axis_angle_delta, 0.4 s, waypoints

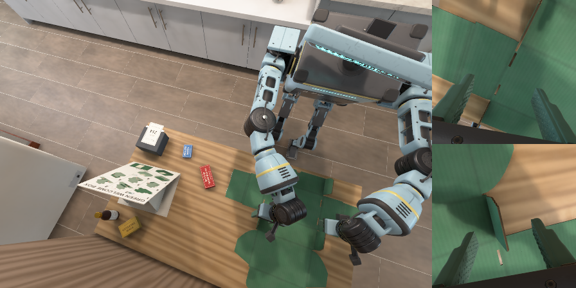R 702 -124 898, 19 -25 -95, 0 -97 26, 65. L 641 128 929, -13 8 -99, 18 -98 -10, 70. Base. Camera 742 -244 1771, -31 -18 -94, -33 94 -7

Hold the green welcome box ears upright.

right position: 0.6 -0.3 -2.0; rotation: -0.95 -0.31 0.02 1.0
left position: -0.6 0.0 0.4; rotation: 0.40 0.75 0.53 3.5
base: 0.0 0.0 0.0
